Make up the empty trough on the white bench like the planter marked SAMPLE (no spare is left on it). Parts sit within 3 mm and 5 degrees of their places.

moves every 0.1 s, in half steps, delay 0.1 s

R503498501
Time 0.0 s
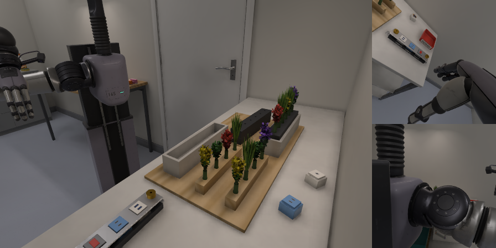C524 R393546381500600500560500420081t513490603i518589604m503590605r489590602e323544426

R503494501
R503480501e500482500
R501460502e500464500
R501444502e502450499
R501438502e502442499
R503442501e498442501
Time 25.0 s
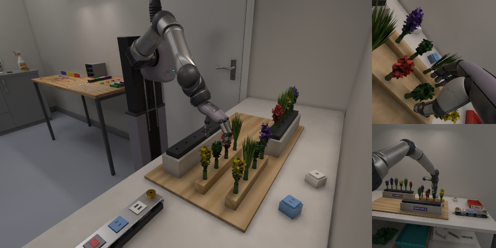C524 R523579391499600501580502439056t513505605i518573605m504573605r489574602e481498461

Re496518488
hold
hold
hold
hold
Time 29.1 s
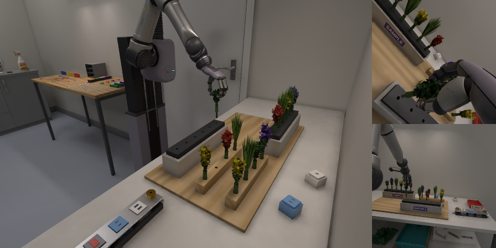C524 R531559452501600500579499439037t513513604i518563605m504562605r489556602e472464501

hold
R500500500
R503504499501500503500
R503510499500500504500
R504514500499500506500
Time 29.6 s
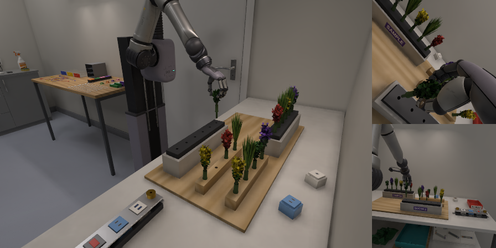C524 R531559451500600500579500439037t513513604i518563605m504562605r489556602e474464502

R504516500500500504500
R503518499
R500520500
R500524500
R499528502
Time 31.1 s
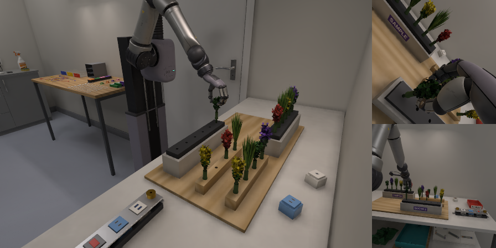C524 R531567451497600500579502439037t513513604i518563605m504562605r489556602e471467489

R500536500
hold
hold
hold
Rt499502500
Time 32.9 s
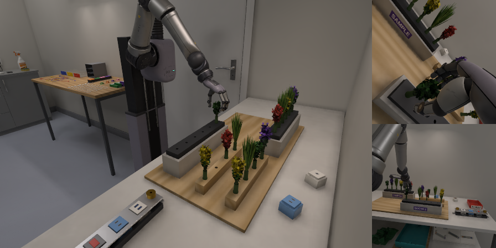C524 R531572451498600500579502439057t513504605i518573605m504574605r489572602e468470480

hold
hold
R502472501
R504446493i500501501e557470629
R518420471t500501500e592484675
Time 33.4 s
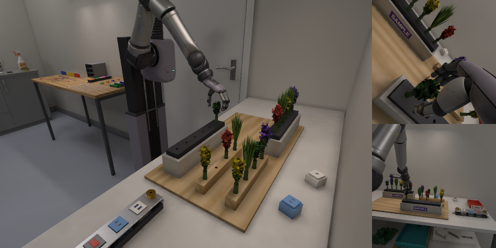C524 R531569450497600501579503439059t513503605i518574605m504574605r489575602e470468486

R536408449e596510649
R555418423498500499500e576530571
R566440402e563544497
R573468385e561560451
R580488378499502497500
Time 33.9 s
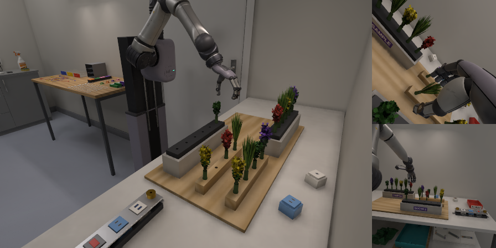C524 R541555435498600500579502439058t513504605i518575606m504574605r489575602e487473500

R585502378
R585514381
R583532385
R575554391
R560580410
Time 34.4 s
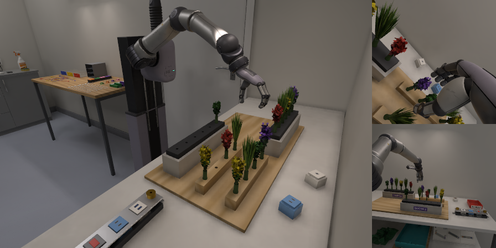C524 R558559411499600500579501439058t513504605i518575606m504574605r489575602e498495482

R543600430
R525600459
R511586479
R504554493
R500528500499500497500
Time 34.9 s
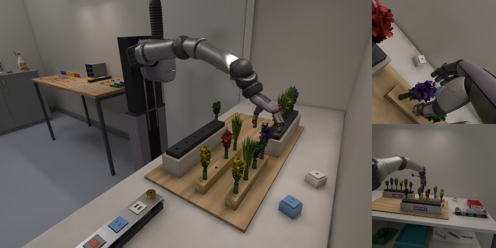C524 R564576401499600500579501439058t513504605i518575606m504574605r489575602e498517471

hold
hold
hold
hold
Rt500504500i500498500m500496500r500496500
Rt500505500i500497500m500495500r500495500
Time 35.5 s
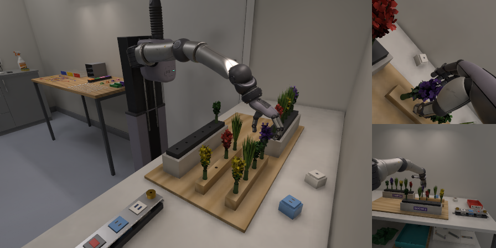C524 R564578401500600500579500439057t513505605i518575606m504574605r489575602e498518470

hold
Rt500504500i500497500m500495500r500495500
Rt500504500i500497500m500495500r500495500
Rt500504500i500497500m500495500r500495500
Rt500504500i500496500m500495500r500495500
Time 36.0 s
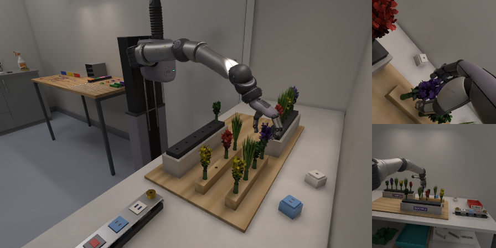C524 R564578401500600500579500439044t513511605i518570606m504566605r489567602e498518470

Rt500504500i500496500m500495500r500495500
Rt500499500i500496500m499500500r500495500
Ri500495500m500501500r500495500
Ri500495500r500495500
Ri500494500r500495500
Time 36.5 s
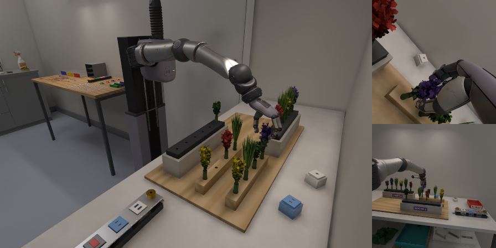C524 R564578401500600500579500439041t513511605i518564606m504565605r489559602e498518470

Rt500503500i500498500m500499500r500499500
hold
R499496502
R499486502
R499472502
R501456503
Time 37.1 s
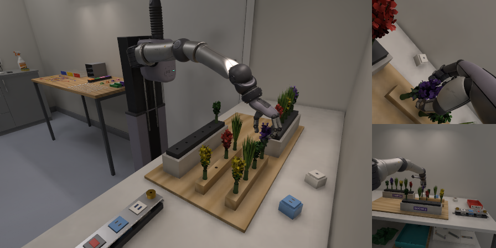C524 R564577401500600500579500439040t513512605i518563606m504564605r489558602e498517470

R499442506
R493420519
R485402535e501404543
R474394561
R461396586
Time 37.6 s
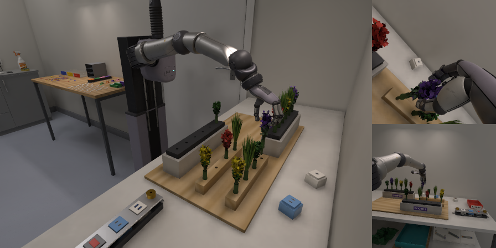C524 R563563404500600500579500439039t513512605i518563606m504564605r489558602e498503476

R444408602
R430418609e463372609
R413432606e437376598
R398444599e422386588
R385460594e412400577
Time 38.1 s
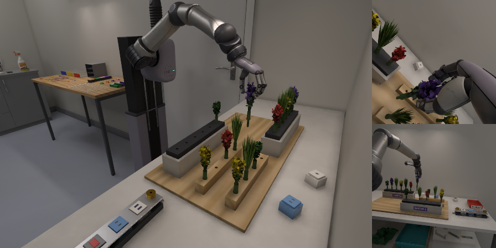C524 R551546423501600500579499438039t513512605i518563606m504564605r489558602e490477497

R378478587
R377508577
R386536566
R416558549
R448562531t500503500i500497499m500499500r500499500
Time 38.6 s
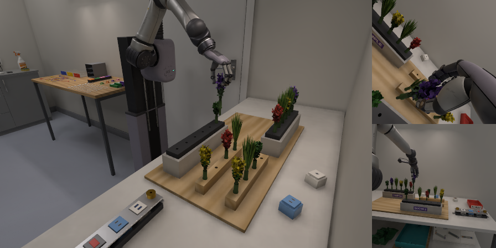C524 R527545438501600499579499439039t513512605i518563606m504564605r489558602e473463505

R476546516
R490526508
Rr500499500
hold
R501500503
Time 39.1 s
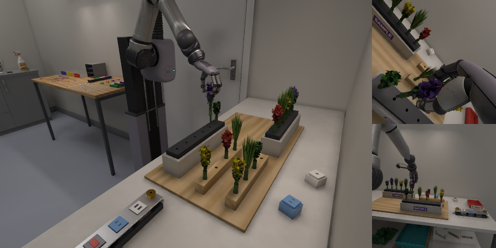C524 R523553441500600500579500439038t513512605i518562605m504563605r489557602e469462501

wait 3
R502498501
R503500499
hold
R500500500
hold
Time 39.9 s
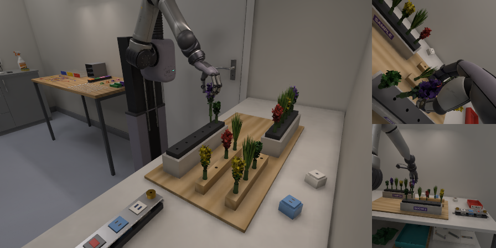C524 R523553441500600500579500439038t513512605i518562605m504563605r489557602e470463500

hold
hold
R501502503499498502500
R502508501497498505500
R502514501
R502516501
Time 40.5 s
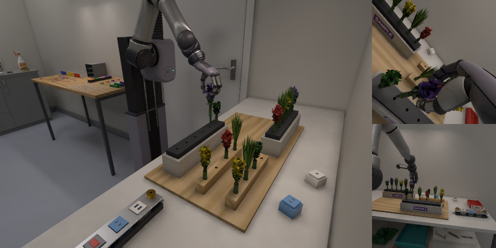C524 R523554441499600499579501439038t513512605i518562605m504563605r489557602e470463500

R502518501499500502500
R501518503
R501522503
R501524503
R501520503
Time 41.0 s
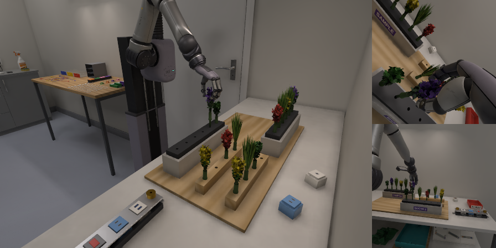C524 R523558441497600499579501439038t513512605i518562605m504563605r489557602e470464496

hold
hold
hold
hold
R501522503
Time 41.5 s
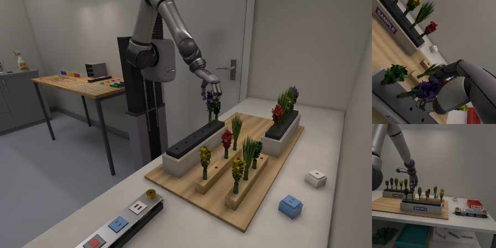C524 R523560441497600499579501439038t513512605i518562605m504563605r489557602e469464494

R501540503
R501538503
hold
R501508503
hold
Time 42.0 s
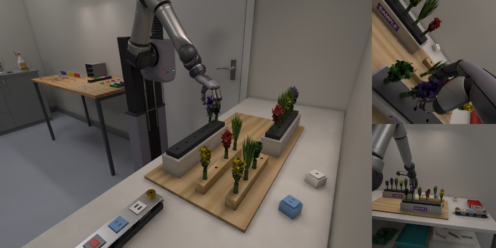C524 R523565440497600499579501439038t513513605i518562605m504563605r489557602e465466485

hold
hold
hold
hold
Rt500501500i500499500
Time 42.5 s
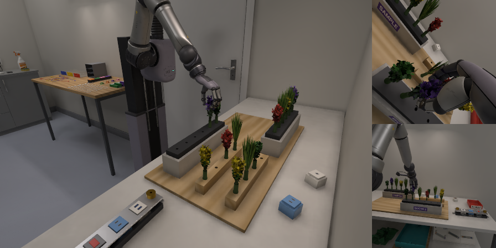C524 R523566441497600499579501439039t513512605i518563606m504563605r489557602e465466485

Rt500499500i500500501
Rt500498500i500502500m500502500r500502500
Rt500497500i500503500m500503500r500503500
Rt500496500i500504499m500505500r500505500
Rt500493500i500509500m500509500r500512500
Rt500493500i500509500m500509500r500512500
Rt500495500i500507500r500512500
Rt500498500r500508500
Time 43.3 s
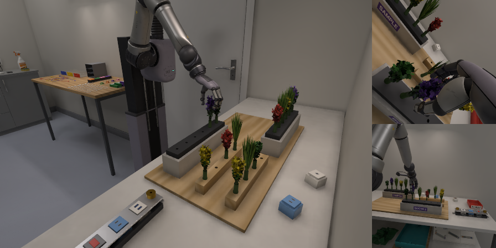C524 R523566441497600499579501439057t513504605i518573605m503574605r489571602e465466485

hold
hold
hold
hold
hold
hold
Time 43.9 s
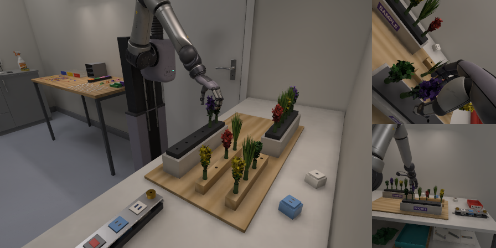C524 R523566441497600499579501439058t513504605i518574605m503574605r489575602e465466485

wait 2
R499470502
R500442496e544484593
R511414479e562490609
R526406457e568508584
R553428429501500498500
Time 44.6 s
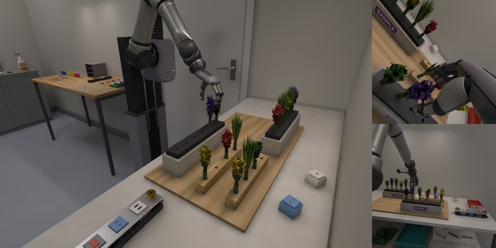C524 R524557439498600499579501439058t513504605i518574605m503575605r489575602e473465499

R575466410
R589512405501500498500
R590550412501500498500
R574586433e552582417
R553606453499502497500
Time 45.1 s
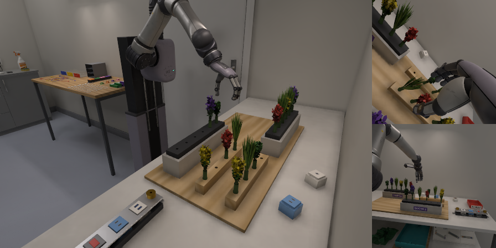C524 R539555422498600500579501439058t513504605i518574605m503575605r489575602e489478490

R530606471
R513588487
R502558497
hold
hold
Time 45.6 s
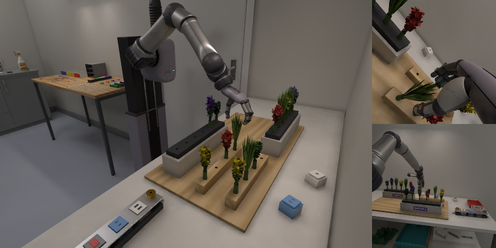C524 R544573416499600500579501439058t513504605i518574605m503575605r489575602e491487480

hold
hold
R501498503
Rt500502500i500495500m500496500r500496500
Rt500503500m500495500
Ri500495500m500495500r500496500
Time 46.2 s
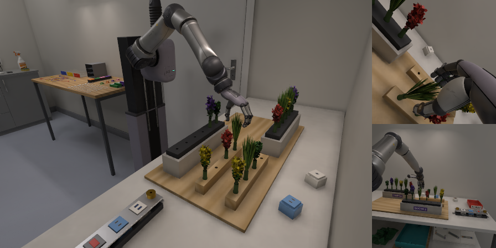C524 R544573416500600500579500439054t513505605i518571605m504572605r489573602e491487480

Rt500503500i500495500m500495500r500495500
Rt500503500i500495500m500495500r500495500
Ri500495500m500495500r500495500
Rt500503500i500495500m500495500r500495500
Rt500503500i500495500m500495500r500495500
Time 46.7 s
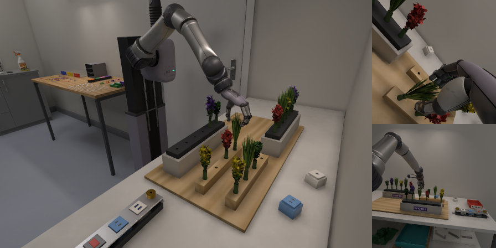C524 R544573416500600500579500439043t513509605i518564605m504564605r489566603e491487480

Rt500504500i500495500m500495500r500494500
Rt500499500i499500500m500495500r500494500
Ri500501500m500494500r500494500
Rt500501500i500499500m500500499r500495500
Rt500503500
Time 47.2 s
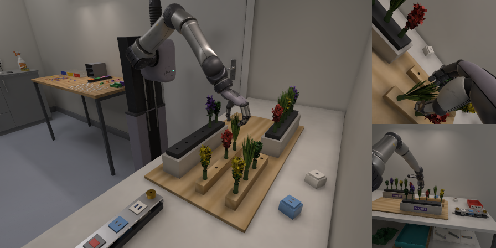C524 R544573416500600500579500439041t513507605i518562605m504559606r489557603e491487480

R501486503
R501474503
R501456503i500498499m500499500r500499500
R498442503
R489420507i500498500e489464533
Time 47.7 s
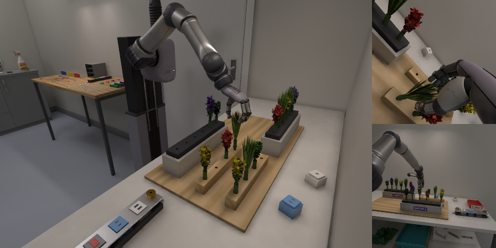C524 R544568416500600500579500439040t513509605i518561605m504561605r489555602e491485483

R475400513i500499500e477450540
R455386524
R434386534
R413396545
R397416552
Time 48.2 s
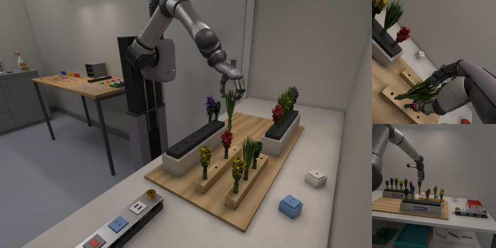C524 R535548421500600499579500439039t513509605i518561605m504560605r489555602e484473493

R390454556e416434552
R391492555501498498500e412444532
R416526544e426464506
R447544528e450482486
R476538516502500501500e474494481
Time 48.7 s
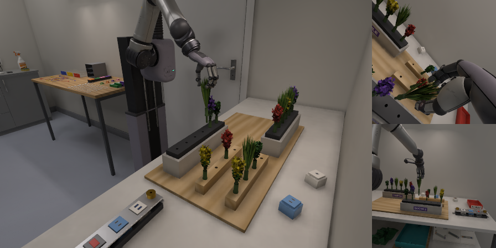C524 R516545430501600500579499439039t513509605i518561605m504560605r489555602e469463499

Re490498486
hold
hold
hold
R501500503
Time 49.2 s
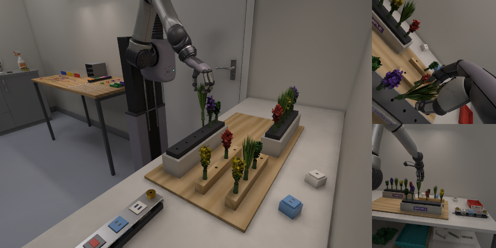C524 R515548431500600500579500439039t513509605i518561605m504560605r489555602e467462497

hold
R503506499501500503500
R504510498501500506500
R505514496503500507500
R504518498
R501518498
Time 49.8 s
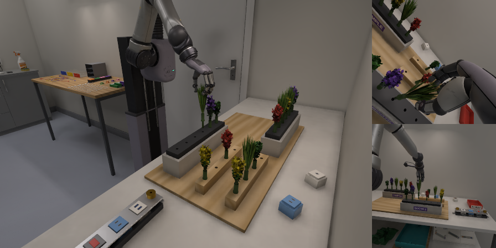C524 R515550430498600501579502439039t513509605i518561605m504560605r489555602e470464497

R500520500
R499524502
R501526503
R501520503
R501512503
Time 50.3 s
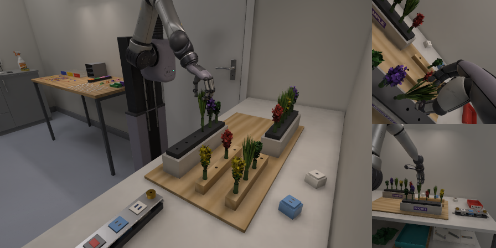C524 R515555430497600502579503439039t513509605i518561605m504560605r489555602e470465493

hold
hold
hold
R501518503
R502536504
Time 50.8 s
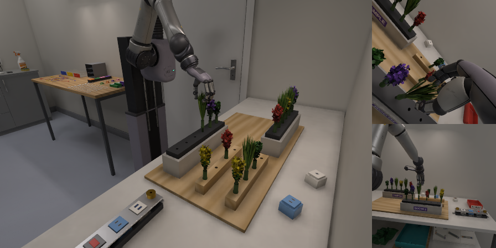C524 R515557430497600502579503439039t513509605i518561605m504560605r489555602e470465492

R502536504
hold
hold
Rt500503499i500498500m500499500r500499500
hold
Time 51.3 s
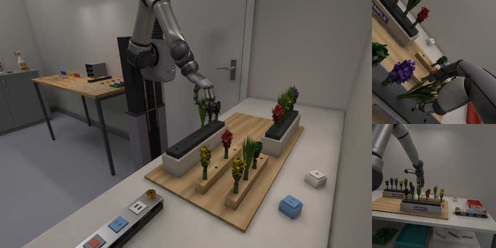C524 R516561430497600502579503439039t513509605i518561605m504560605r489555602e468466488

hold
Rt500502500i500499500
Rt500501500
Rt500499500i500501500m500501500r500501500
Rt500498500i500503500m500503500r500503500
Rt500496500i500504500m500504500r500505500
Rt500495500i500505500m500505500r500505500
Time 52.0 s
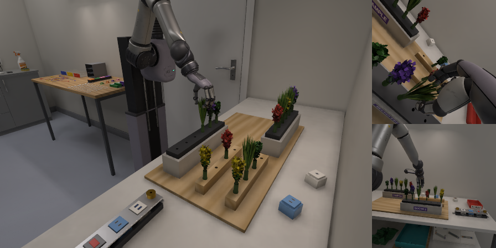C524 R516561430497600502579503439042t513508604i518563605m503562605r489556602e468466488

Rt500493500i500511500m500512500r500515500
Rt500497500r500514500
hold
Rt500501500r500507499
hold
